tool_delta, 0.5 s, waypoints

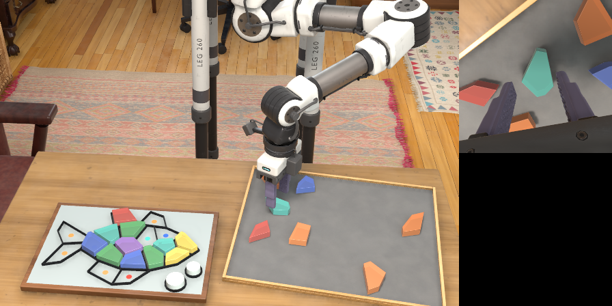R 104 895 1052, 0 100 0, 53 0 85, 48. Base. Camera 946, 0 60 80, 100 0 0

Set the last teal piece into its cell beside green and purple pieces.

R500500520500500499500 B499500500
